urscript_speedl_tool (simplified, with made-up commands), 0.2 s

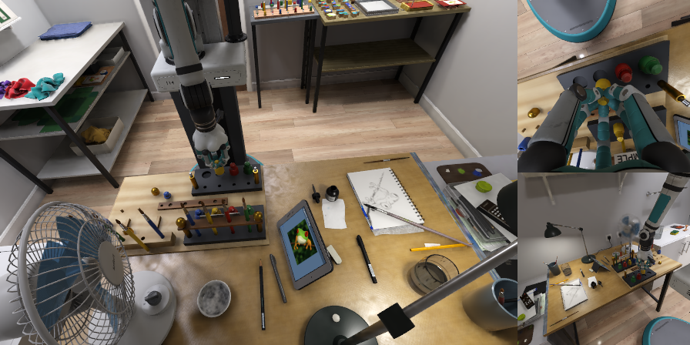R -179 568 540, 0 100 0, 37 0 -93, 10, tips 0 -14 146, 13 -4 146, 8 10 147, -8 10 147, -13 -4 146. Base. Camera 668, -5 76 65, 100 7 0

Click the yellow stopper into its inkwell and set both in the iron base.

speedl(in_tool([0.004, -0.055, 0.047, -0.02, 0.00, 0.03]), a=5)
rq_move(237)
set_thumb([0.000, 0.000, 0.000])
set_index([0.000, 0.000, 0.000])
set_middle([0.000, 0.000, 0.000])
set_ring([0.000, 0.000, 0.000])
set_little([0.000, 0.000, 0.000])
set_base([0.000, 0.000, 0.00])
